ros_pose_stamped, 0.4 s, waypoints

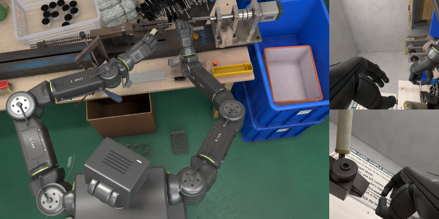R 760 -245 928, 98 21 -7, 8 -7 99, 0, tips 15 32 90, 16 46 91, 5 37 59, -8 34 52, -18 34 48. L 610 -128 1024, 85 -26 -46, 1 88 -48, 26, tips 13 -20 104, 18 -59 105, 3 -59 105, -10 -59 102, -23 -61 92. Base. Camera 0 -175 1983, 34 1 -94, -8 -100 -4
right_pose: {position: {x: 0.7596, y: -0.2449, z: 0.9279}, orientation: {x: 0.483, y: 0.548, z: 0.548, w: 0.408}}
right_gripper: {position: 0.0000}
right_thumb: {thumb_x: 0.0145, thumb_y: 0.0316, thumb_z: 0.0902}
right_index: {index_x: 0.0157, index_y: 0.0455, index_z: 0.0915}
right_middle: {middle_x: 0.0053, middle_y: 0.0365, middle_z: 0.0592}
right_ring: {ring_x: -0.0082, ring_y: 0.0343, ring_z: 0.0525}
right_little: {little_x: -0.0180, little_y: 0.0336, little_z: 0.0477}
left_pose: {position: {x: 0.6095, y: -0.1279, z: 1.0244}, orientation: {x: -0.116, y: 0.847, z: -0.219, w: 0.471}}
left_gripper: {position: 0.0258}
left_thumb: {thumb_x: 0.0127, thumb_y: -0.0203, thumb_z: 0.1043}
left_index: {index_x: 0.0177, index_y: -0.0587, index_z: 0.1050}
left_middle: {middle_x: 0.0035, middle_y: -0.0586, middle_z: 0.1050}
left_ring: {ring_x: -0.0105, ring_y: -0.0587, ring_z: 0.1023}
left_little: {little_x: -0.0232, little_y: -0.0611, little_z: 0.0920}
base: {forward: 0.0000, left: 0.0000, turn_left: 0.000}

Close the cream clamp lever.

right_pose: {position: {x: 0.7599, y: -0.2443, z: 0.9240}, orientation: {x: 0.474, y: 0.558, z: 0.538, w: 0.417}}
right_thumb: {thumb_x: 0.0146, thumb_y: 0.0328, thumb_z: 0.0899}
right_index: {index_x: 0.0155, index_y: 0.0454, index_z: 0.0909}
right_middle: {middle_x: 0.0052, middle_y: 0.0366, middle_z: 0.0599}
right_ring: {ring_x: -0.0084, ring_y: 0.0338, ring_z: 0.0524}
right_little: {little_x: -0.0177, little_y: 0.0336, little_z: 0.0477}
left_pose: {position: {x: 0.6093, y: -0.1277, z: 1.0245}, orientation: {x: -0.116, y: 0.847, z: -0.219, w: 0.471}}
left_gripper: {position: 0.0251}
left_thumb: {thumb_x: 0.0128, thumb_y: -0.0204, thumb_z: 0.1047}
left_index: {index_x: 0.0176, index_y: -0.0586, index_z: 0.1050}
left_middle: {middle_x: 0.0035, middle_y: -0.0576, middle_z: 0.1049}
left_little: {little_x: -0.0232, little_y: -0.0619, little_z: 0.0921}
